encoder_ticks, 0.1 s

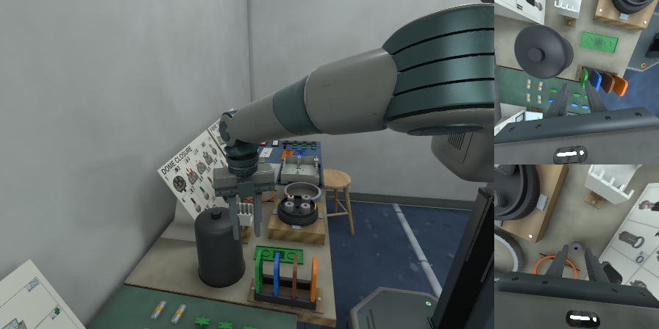R joints 80 12 -96 63 -95 78 -56, 724 -56 54, 0 0 -100, 95 31 0, 42. L joints 112 41 -126 93 -74 69 154, 648 307 194, 0 0 -100, -94 -34 0, 40. Torso joints 746. Base. Camera 522 797 601, 21 -89 -41, -98 -21 -4
2962,2184,955,2762,968,2937,1407,42,3318,2519,619,3111,1202,2834,3803,40,746,0,0,2048

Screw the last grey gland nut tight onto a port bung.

2943,2179,949,2743,959,2920,1397,42,3318,2519,619,3110,1202,2834,3803,40,746,0,0,2048
